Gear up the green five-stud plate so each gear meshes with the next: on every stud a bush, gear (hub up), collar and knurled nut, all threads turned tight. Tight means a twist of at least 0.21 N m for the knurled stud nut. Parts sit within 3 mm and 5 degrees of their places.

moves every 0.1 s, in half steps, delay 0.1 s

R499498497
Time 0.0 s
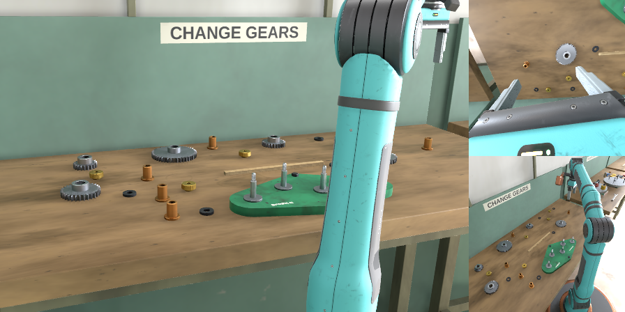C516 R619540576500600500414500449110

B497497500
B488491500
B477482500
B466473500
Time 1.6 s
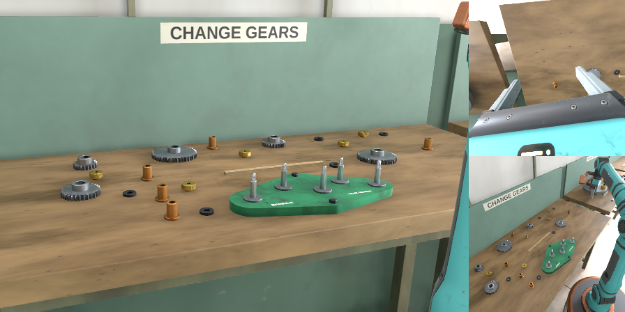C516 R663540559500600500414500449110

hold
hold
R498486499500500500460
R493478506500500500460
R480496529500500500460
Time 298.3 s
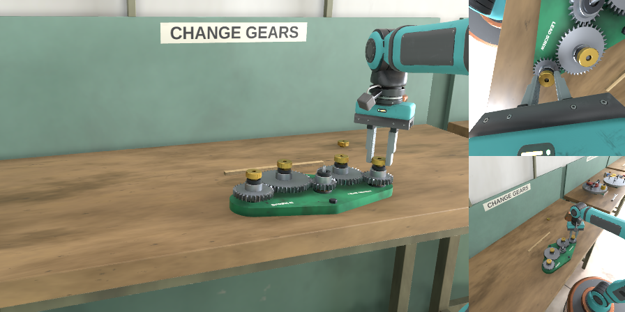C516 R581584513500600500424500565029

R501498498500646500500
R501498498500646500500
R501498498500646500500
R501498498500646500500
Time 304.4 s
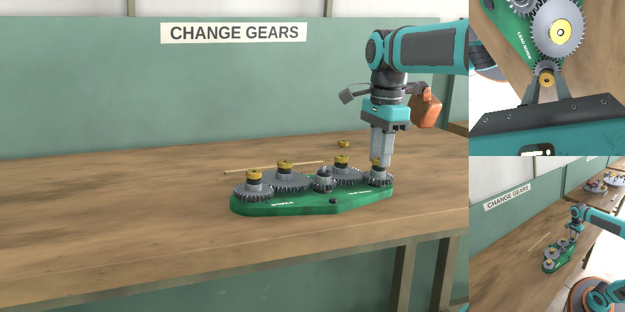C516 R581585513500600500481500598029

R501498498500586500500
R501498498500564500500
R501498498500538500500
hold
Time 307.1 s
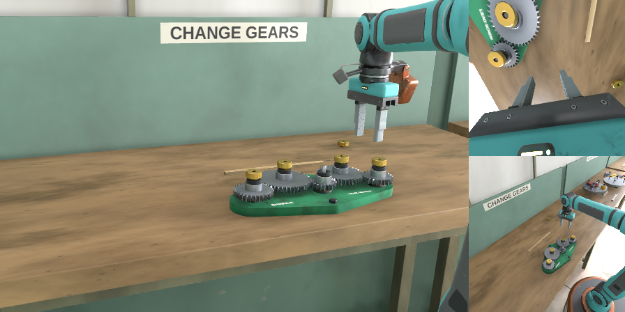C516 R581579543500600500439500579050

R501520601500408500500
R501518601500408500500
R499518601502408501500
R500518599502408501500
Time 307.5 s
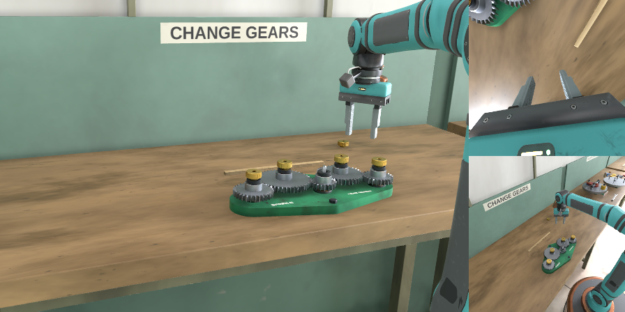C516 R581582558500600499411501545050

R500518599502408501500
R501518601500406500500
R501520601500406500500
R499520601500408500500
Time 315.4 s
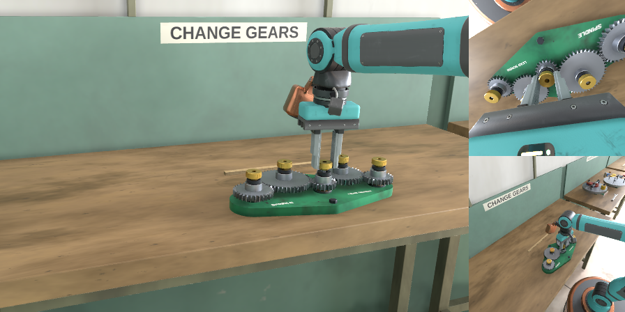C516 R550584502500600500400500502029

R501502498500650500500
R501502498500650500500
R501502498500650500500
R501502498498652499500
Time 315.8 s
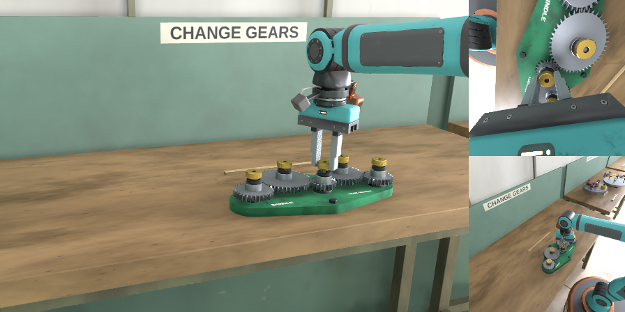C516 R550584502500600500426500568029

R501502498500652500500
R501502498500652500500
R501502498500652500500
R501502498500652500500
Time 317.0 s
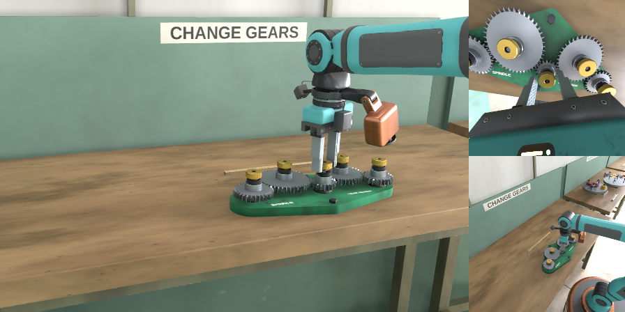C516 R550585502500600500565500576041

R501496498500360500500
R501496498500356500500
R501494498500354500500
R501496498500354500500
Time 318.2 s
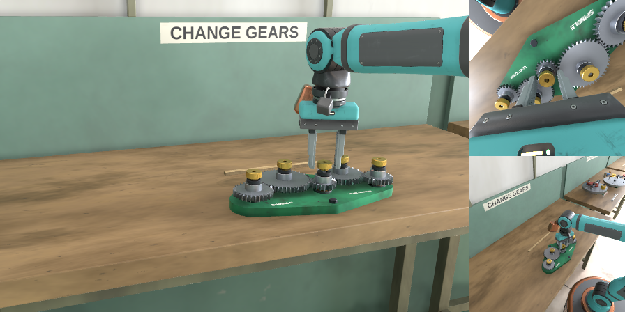C516 R550584502500600500401500484041

R501498498500354500500
R501498498500354500500
R501498498500354500500
R501498498499354502500
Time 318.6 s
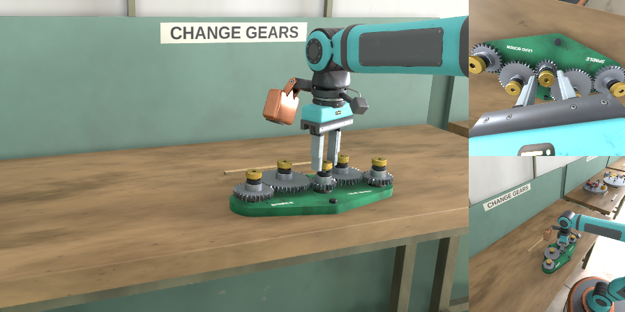C516 R550584502500600500443501418041

R503498499499354502500
R503498499500354500500
R501498498500354500500
R501498498500354500500
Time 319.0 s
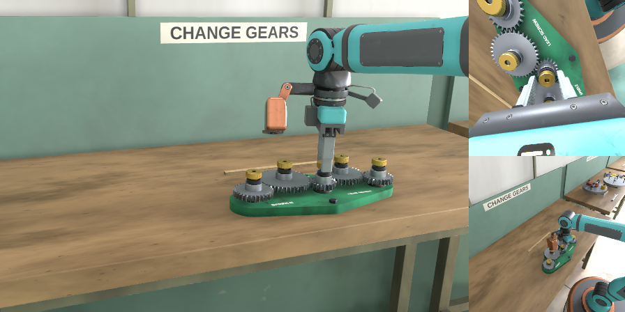C516 R550584503500600500510500400041

R501498498498354499500
R501498498500354500500
R501498498500354500500
R501498498500354500500
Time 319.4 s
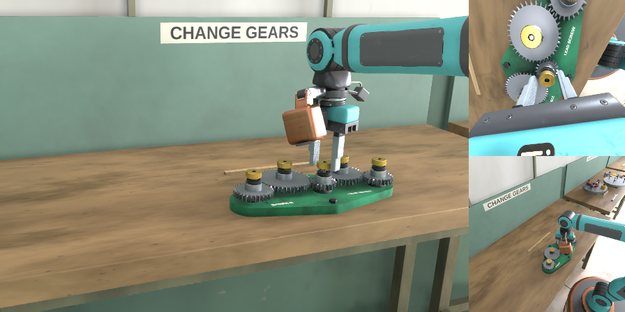C516 R550584502500600500579500438041

R501498498501354498500
R501498498501378498500
R501498498500420500500
hold
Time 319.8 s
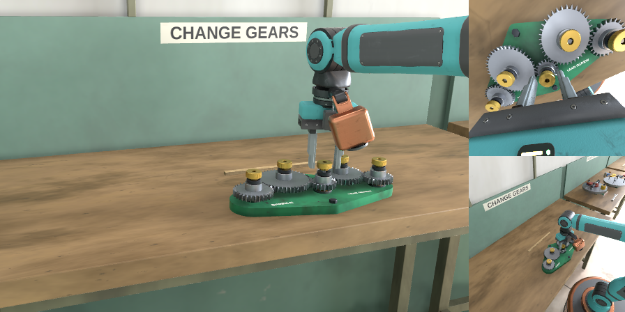C516 R550584502500600500598500518041

hold
hold
hold
hold
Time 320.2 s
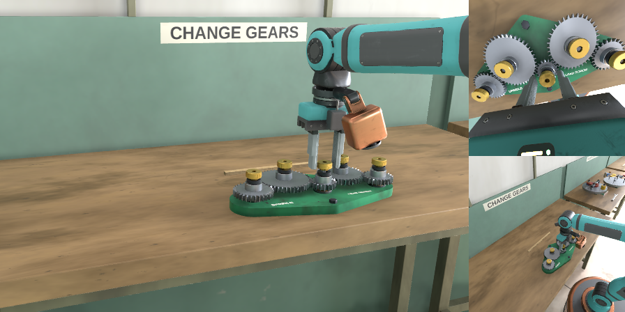C516 R550584502500600500596501529041

R501498498500512500460
R501498498500528500500
R501498498500566500500
R501498498500600500500
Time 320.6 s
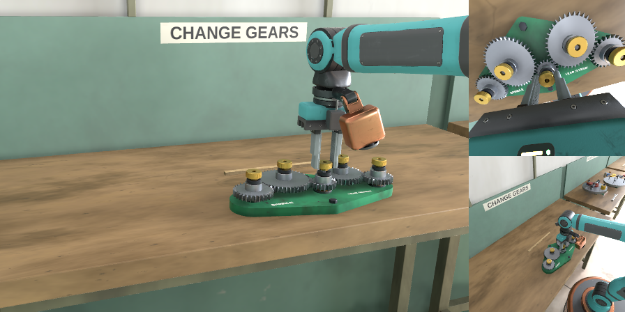C516 R550584503500600500599500515029

R501498498500628500500
R501498498500640500500
R501498498500644500500
R501498498500646500500
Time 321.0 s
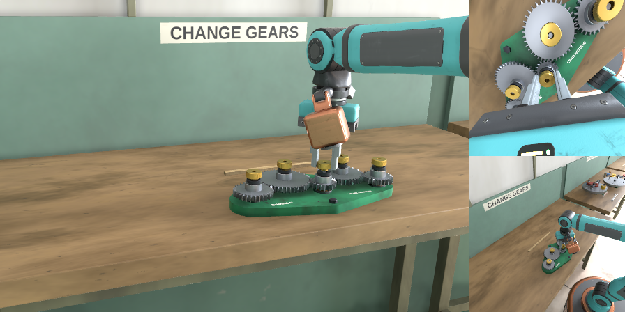C516 R550584503500600500584500446029

R501498498500646500500
R501498498500646500500
R501498498500646500500
R501498498500646500500
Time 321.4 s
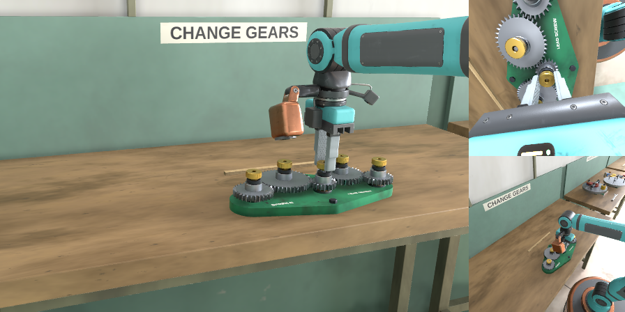C516 R550584502500600500519500402029

R501498498500646500500
R501498498500646500500
R501498498500646500500
R501498498500646500500
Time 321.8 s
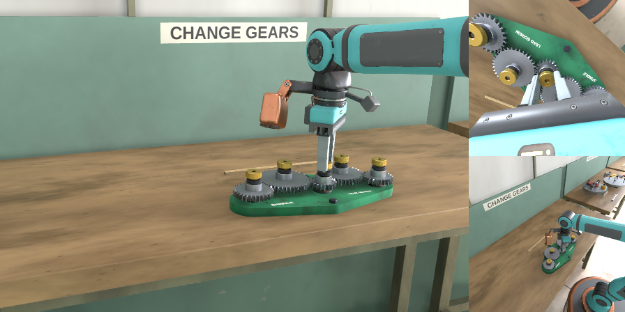C516 R550584502500600500451500413029

R501498498500646500500
R501498498500646500500
R501498498500646500500
R501498498500646500500
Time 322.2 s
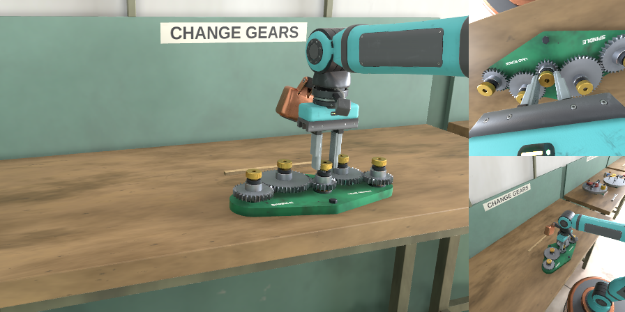C516 R550584502500600500401500485029

R501498498500646500500
R501498498500646500500
R501498498500646500500
R501498498500648500500
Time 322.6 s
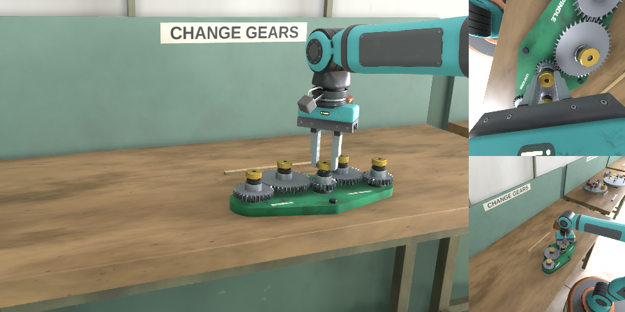C516 R550584502500600500415500553029

R501498498500648500500
R501498498500646500500
R501498498500646500500
R501498498500646500500
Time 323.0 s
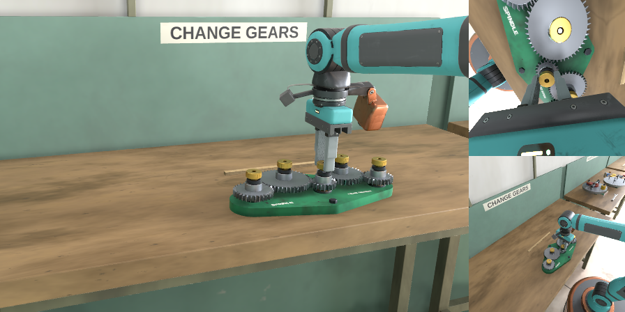C516 R550584502500600500489500599029

R501498498500646500500
R501498498500646500500
R501498498500626500500
R501498498500584500500
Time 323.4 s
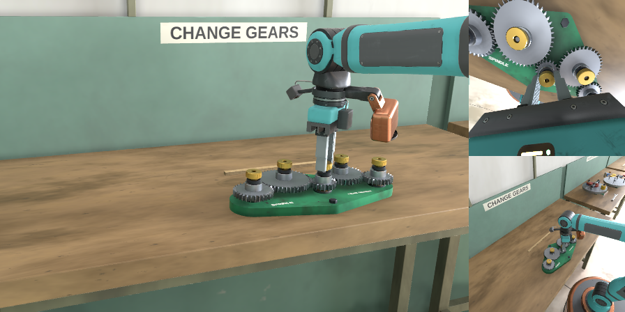C516 R550584502500600500556500583029

R501498498500538500512
R501498498500502500500
R501498498500464500500
R501498498500422500500
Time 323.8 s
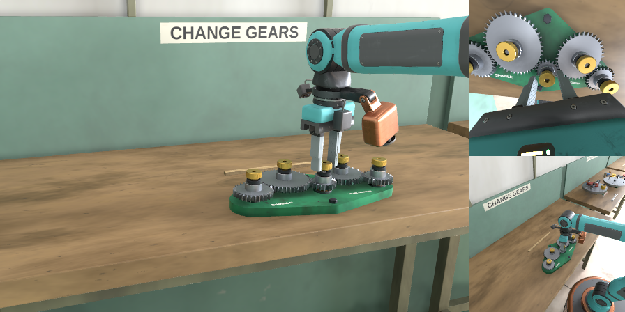C516 R550584502500600500571501570041

R501498498500388500500
R501498498500366500500
R501498498502358501500
R503498499502354501500
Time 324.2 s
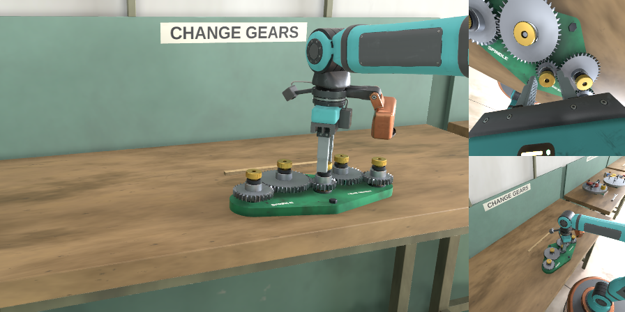C516 R550584502500600499523501597041

R503498497502354501500
R503498497502354501500
R501498498500354500500
R501498498500354500500
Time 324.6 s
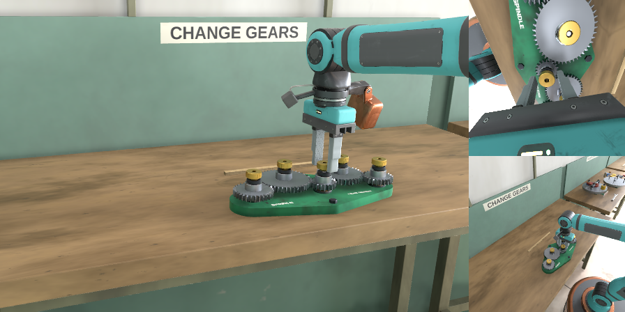C516 R550584502500600500437500578041

R501498498500354500500
R501498498502354501500
R501498498502354501500
R501498498502354501500
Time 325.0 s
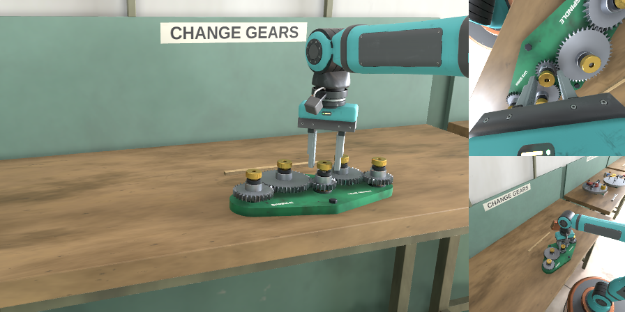C516 R550584502500600500400500509041

R501498498500354500500
R501498498500354500500
R501498498500354500500
R503498499499354502500
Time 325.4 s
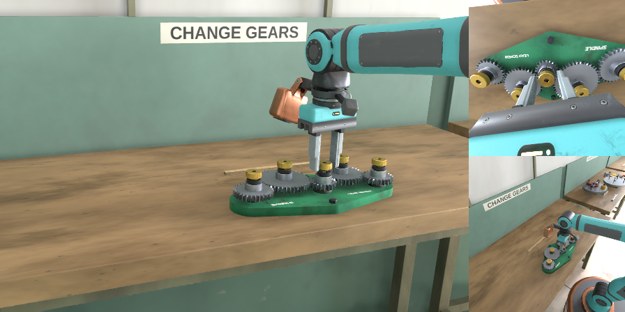C516 R550584502500600500425501434041

R503498499499354502500
R503498499500354500500
R501498498500354500500
R501498498500354500500
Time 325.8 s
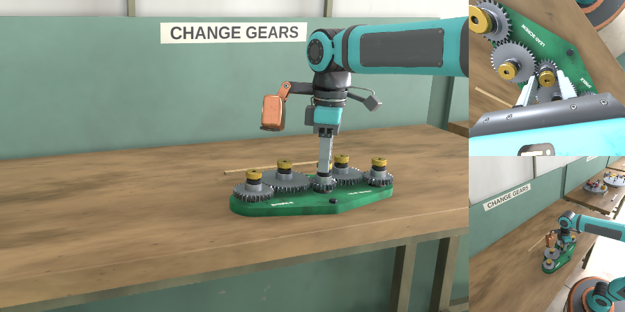C516 R550584502500600501496501400041

R501498498498354499500
R501498498500354500500
R501498498500354500500
R501498498500356500500
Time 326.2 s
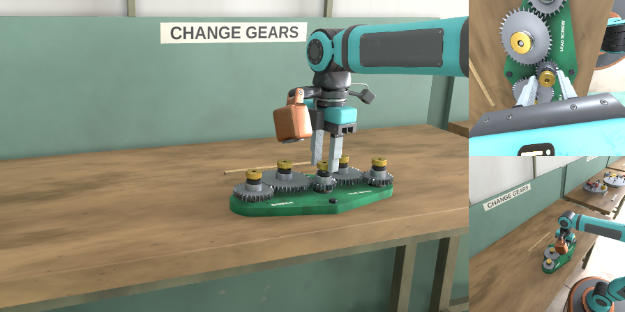C516 R550584502500600500569500428041

R501498498500356500500
R501498498500354500500
R501498498500356500500
R501498498501390498500
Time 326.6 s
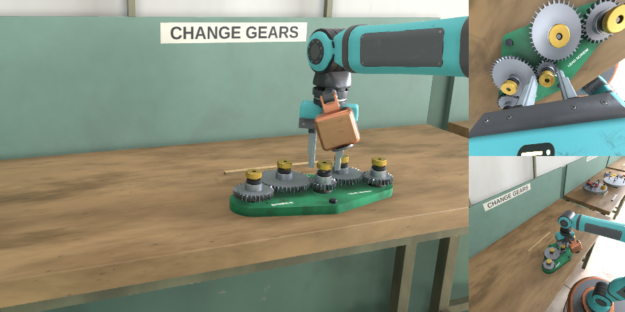C516 R550584502499600500600501499041

R501498498501434498500
hold
hold
hold
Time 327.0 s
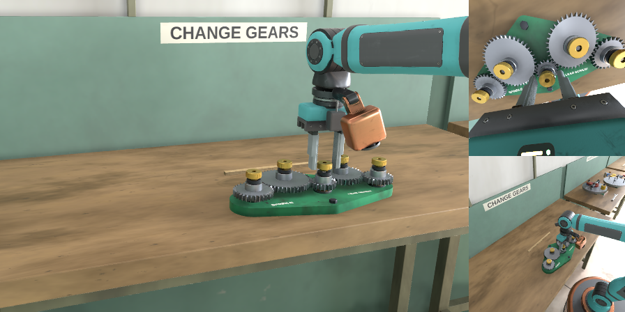C516 R550584502500600500596500527041

hold
R501498498500512500460
R501498498500528500500
R501498498500564500500
R501498498500600500500
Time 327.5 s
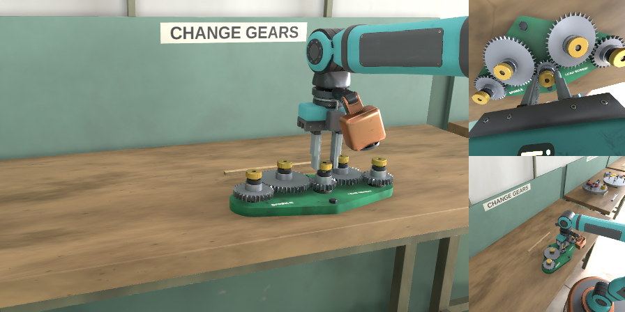C516 R550584502500600500598500519029

R501498498500626500500
R501498498500640500500
R501498498500644500500
R501498498500646500500
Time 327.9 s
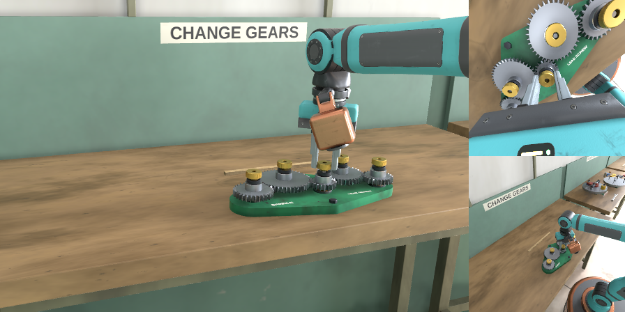C516 R550584502500600500589500454029

R501498498500646500500
R501498498500646500500
R501498498500646500500
R501498498500646500500
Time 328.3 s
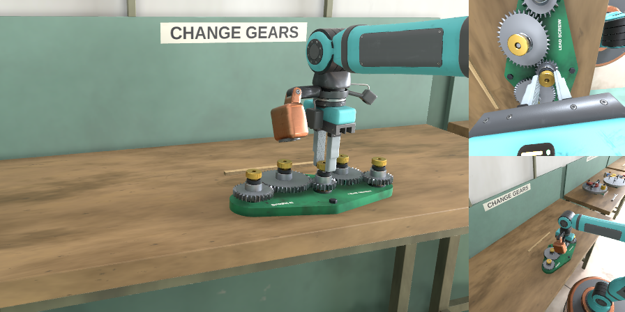C516 R550584502500600500528500404029

R501498498500646500500
R501498498500646500500
R501498498500646500500
R501498498500646500500
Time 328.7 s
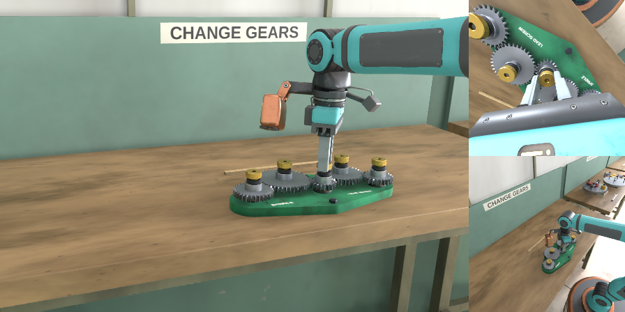C516 R550584502500600500451500413029

R501498498500646500500
R501498498500646500500
R501498498500646500500
R501498498500646500500
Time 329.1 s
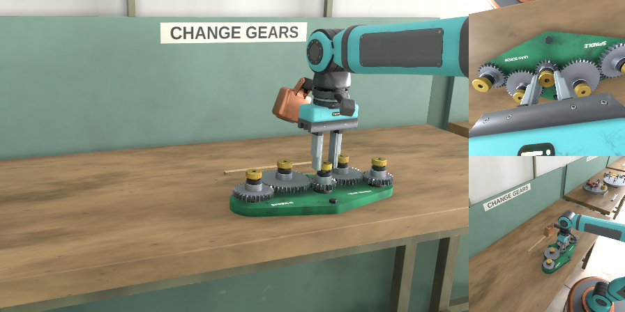C516 R550584502500600500406500466029

R501498498500646500500
R501498498500646500500
R501498498500646500500
R501498498500646500500
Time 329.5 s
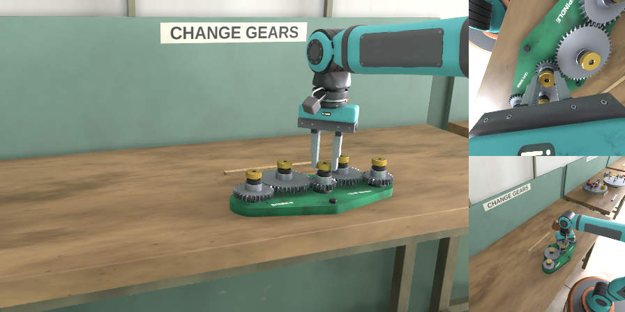C516 R550584502500600500415500553029

R501498498500646500500
R501498498500646500500
R501498498500646500500
R501498498500646500500
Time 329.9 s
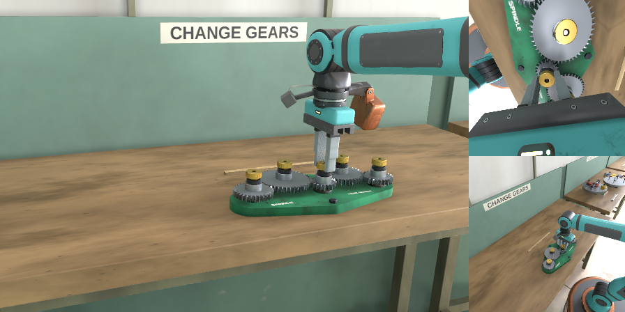C516 R550584502500600500479500598029

R501498498500646500500
R501498498500646500500
R501498498500624500500
R501498498500582500500
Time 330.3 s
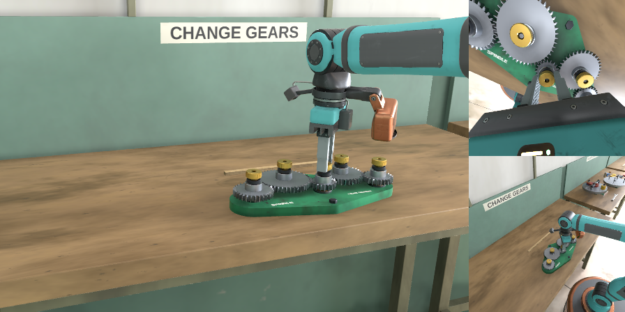C516 R550584502500600500548500588029

R501498498500538500511
R501498498500502500500
R501498498500464500500
R501498498500422500500
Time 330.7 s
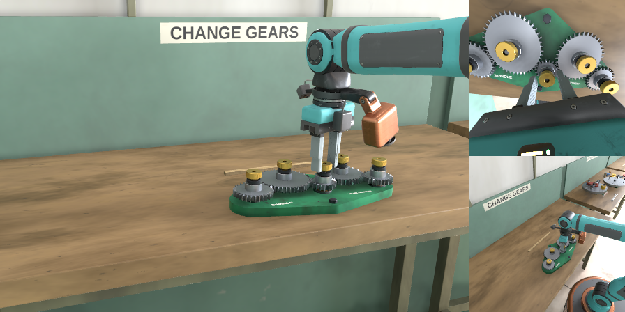C516 R550584502500600500574500567040

R501498498500386500500
R501498498500366500500
R503498499500358500500
R503498499500356500500
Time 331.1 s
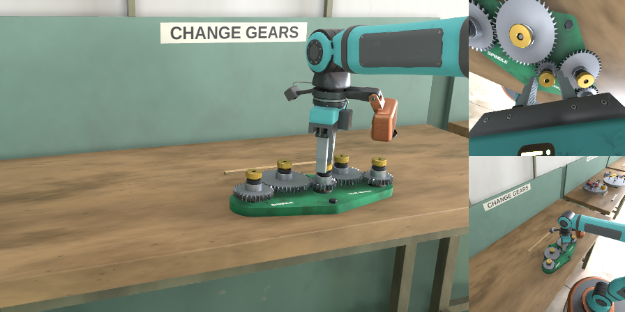C516 R550584502500600500522500598040

R503498499500354500500
R501498498500354500500
R501498498502354501500
R501498496502354501500
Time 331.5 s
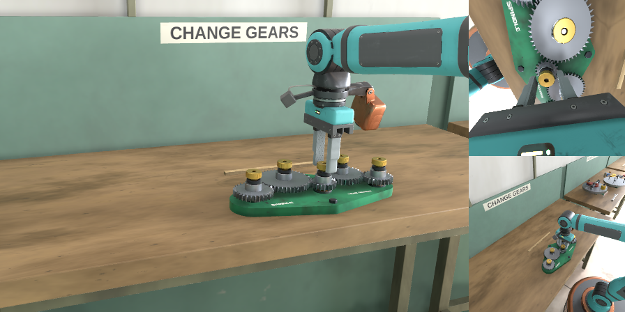C516 R550584503500600499453501589040

R501498496502354501500
R501498496500354500500
R501498498500354500500
R501498498500354500500
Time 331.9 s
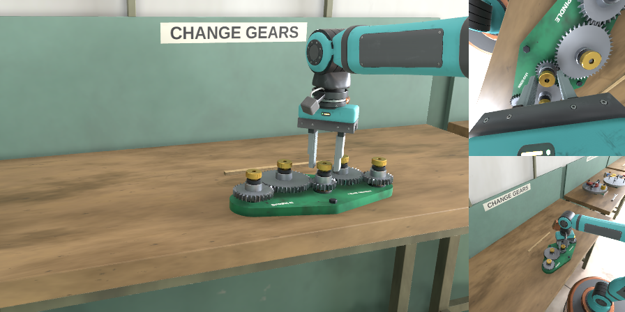C516 R550584502500600500402500518040

R501498498500354500500
R501498498499354502500
R503498499499354502500
R503498499499354502500
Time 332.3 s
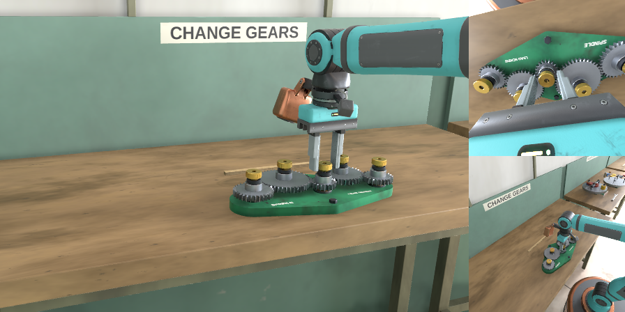C516 R550584502501600500414501450040

R501498498500354500500
R501498498500354500500
R501498498500354500500
R501498498500354500500
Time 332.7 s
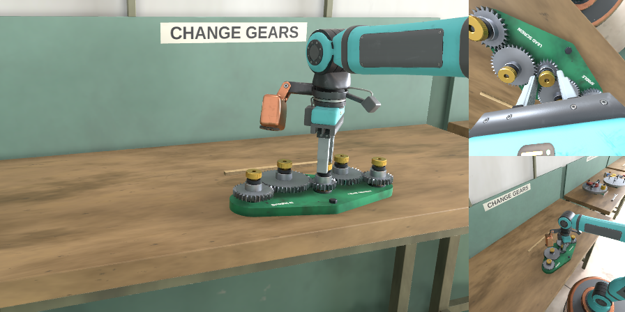C516 R550584502500600500486500401040

R501498498500354500500
R501498498500354500500
R501498498500354500500
R501498498500354500500
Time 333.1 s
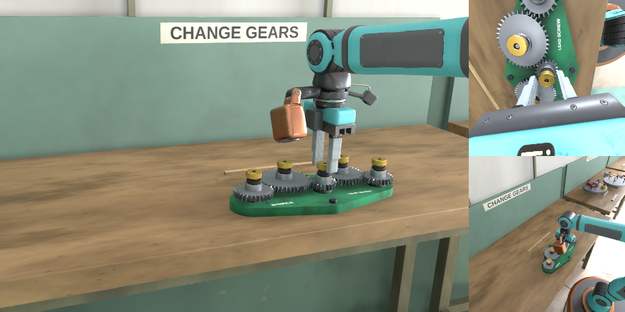C516 R550584502500600500562500422040

R501498498498354499500
R501498498498356499500
R500498500500358500500
R503498499500390500500
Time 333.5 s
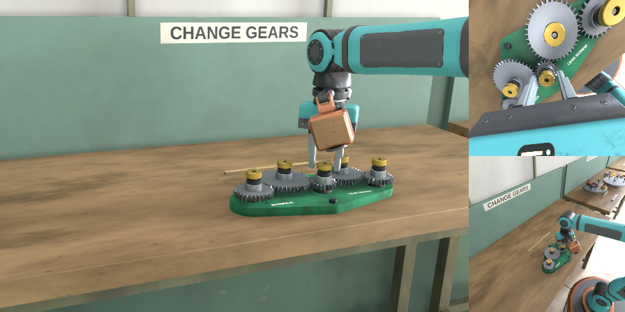C516 R550584502500600500598500480040

hold
hold
R501498498
hold
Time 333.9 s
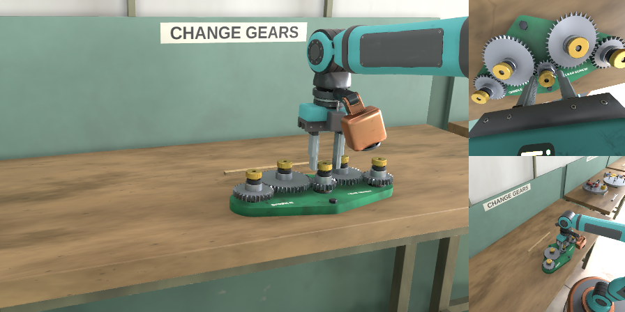C516 R550584502500600500596500527040

R501498498500498500500
hold
hold
hold
R501498498500512500460
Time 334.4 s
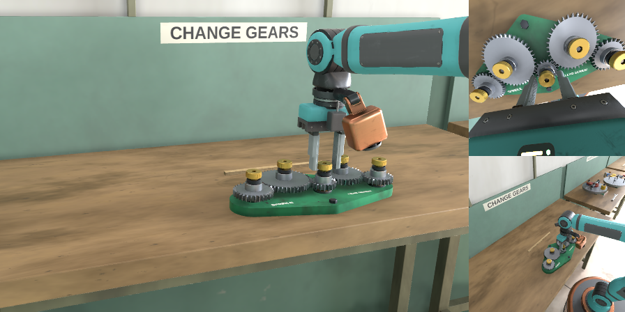C516 R550584502500600499596500529040

R501498498500528500500
R501498498500566500500
R501498498500600500500
R501498498500628500500
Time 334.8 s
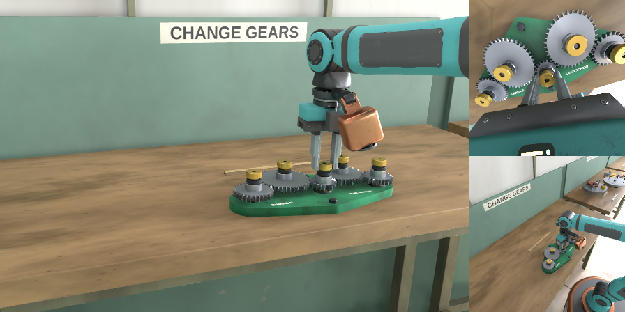C516 R550584502500600499599500515029

R501498498500640500500
R501498498501644498500
R501498498501646498500
R503498499500646500500
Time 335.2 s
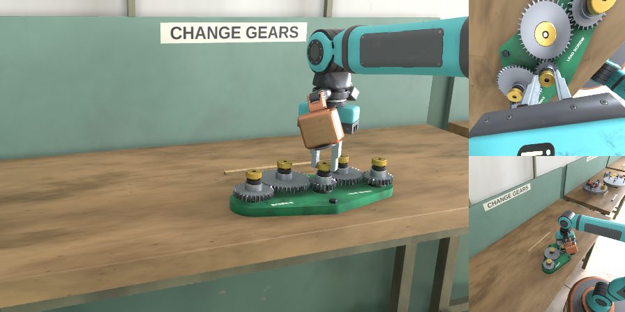C516 R550584502500600500578500438029

R503498499500646500500
R503498499500646500500
R503498499500646500500
R501498498500646500500
